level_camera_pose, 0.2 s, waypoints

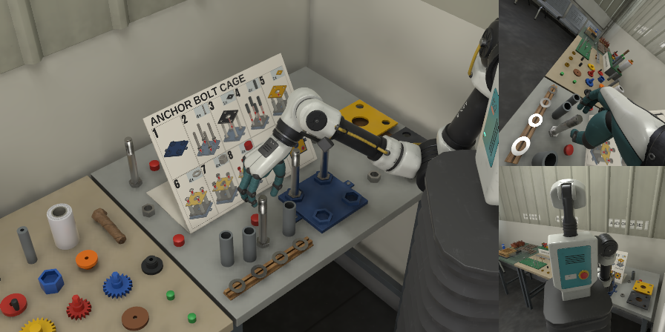R 8 1081 1133, -7 100 -4, -84 -8 -54, 41, tips 15 19 124, 24 75 126, 6 75 125, -10 40 66, -21 39 60. Base. Camera 1237, -1 66 75, 100 2 0
R502770533493600496416492446041t500500500i500500500m500500500r500500500l500500500 B500500500

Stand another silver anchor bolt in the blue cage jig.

R502780533493600496416492446041t501499501i500501500 B500500501
